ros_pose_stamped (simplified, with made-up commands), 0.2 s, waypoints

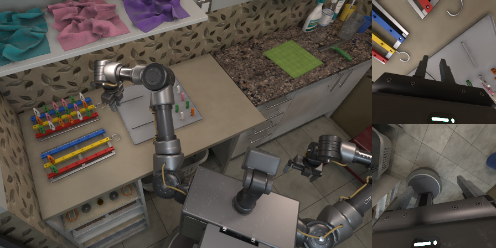R 387 -244 881, 0 0 -100, 0 -100 0, 110. L 375 661 956, -1 0 -100, 100 -9 -1, 30. Base. Camera -297 114 1977, 56 16 -81, 34 -94 6
right_pose: {position: {x: 0.3869, y: -0.2438, z: 0.8815}, orientation: {x: 1.000, y: 0.000, z: 0.000, w: 0.000}}
right_gripper: {position: 0.1100}
left_pose: {position: {x: 0.3749, y: 0.6606, z: 0.9560}, orientation: {x: -0.738, y: -0.675, z: 0.002, w: 0.003}}
left_gripper: {position: 0.0300}
base: {forward: 0.0000, left: 0.0000, turn_left: 0.000}

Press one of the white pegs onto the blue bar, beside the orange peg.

right_pose: {position: {x: 0.3866, y: -0.2440, z: 0.8818}, orientation: {x: 1.000, y: 0.000, z: 0.000, w: 0.000}}
left_pose: {position: {x: 0.4751, y: 0.6179, z: 0.9523}, orientation: {x: -0.835, y: -0.550, z: 0.001, w: 0.001}}
